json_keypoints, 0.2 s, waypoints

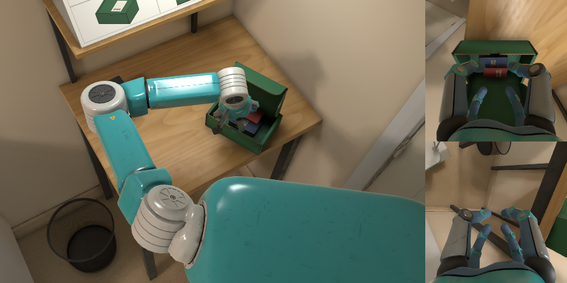R 306 -56 782, 35 65 -67, 85 9 52, 28, tips 0 -21 123, 21 0 123, 0 21 123, -21 0 123. L 460 153 990, 28 -13 -95, -30 93 -22, 55, tips 0 35 122, 33 0 122, 0 -33 122, -34 0 122. Base. Camera -240 206 2031, 50 0 -87, 11 -99 6
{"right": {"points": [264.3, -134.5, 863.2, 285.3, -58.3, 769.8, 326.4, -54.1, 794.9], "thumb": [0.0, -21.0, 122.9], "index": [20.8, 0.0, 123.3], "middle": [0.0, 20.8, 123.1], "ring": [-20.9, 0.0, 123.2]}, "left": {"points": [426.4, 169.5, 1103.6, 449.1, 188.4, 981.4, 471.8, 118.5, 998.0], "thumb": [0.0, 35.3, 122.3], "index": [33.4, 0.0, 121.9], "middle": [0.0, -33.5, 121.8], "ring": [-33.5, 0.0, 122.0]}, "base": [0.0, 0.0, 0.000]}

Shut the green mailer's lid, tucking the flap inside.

{"right": {"points": [264.4, -134.5, 862.3, 285.8, -57.9, 769.3, 326.7, -53.8, 794.6], "thumb": [0.0, -21.3, 123.0], "index": [21.2, 0.0, 123.4], "middle": [0.0, 20.5, 123.4], "ring": [-21.0, 0.0, 123.5]}, "left": {"points": [435.8, 165.9, 1188.6, 452.5, 190.2, 1065.2, 478.0, 113.5, 1081.1], "thumb": [0.0, 37.6, 123.2], "index": [38.3, 0.0, 122.7], "middle": [0.0, -38.3, 122.7], "ring": [-38.4, 0.0, 122.9]}, "base": [0.0, 0.1, -0.001]}
